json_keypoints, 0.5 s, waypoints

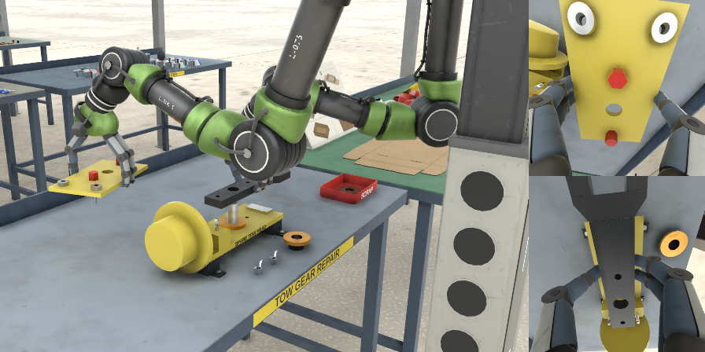R 417 -30 126, 0 1 -100, -100 1 0, 39, tips 0 -28 144, 12 28 146, -12 28 146. L 608 234 177, 0 0 -100, 95 31 0, 104, tips 0 59 145, 12 -62 147, -12 -62 147. Base. Camera -292 1001 565, 52 -79 -32, -84 -55 2
{"right": {"points": [417.6, -31.7, 246.1, 446.8, -30.5, 126.0, 388.1, -30.2, 126.1], "thumb": [0.0, -27.6, 144.1], "index": [11.5, 28.2, 146.2], "middle": [-11.5, 28.2, 146.2]}, "left": {"points": [607.4, 233.9, 297.2, 667.0, 253.3, 177.5, 548.8, 214.4, 177.0], "thumb": [0.0, 59.2, 145.2], "index": [11.5, -62.3, 146.8], "middle": [-11.5, -62.3, 146.5]}, "base": [0.0, 0.0, 0.000]}

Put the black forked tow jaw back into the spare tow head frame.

{"right": {"points": [418.3, -32.5, 212.6, 439.1, -30.3, 92.4, 395.0, -30.4, 92.8], "thumb": [0.0, 16.0, 118.8], "index": [11.5, -10.0, 129.1], "middle": [-11.5, -10.0, 129.0]}, "left": {"points": [606.5, 233.9, 302.5, 659.3, 251.0, 182.7, 554.8, 216.6, 182.2], "thumb": [0.0, 1.3, 134.2], "index": [11.5, -14.1, 142.9], "middle": [-11.5, -16.3, 143.5]}, "base": [0.2, 0.4, 0.000]}
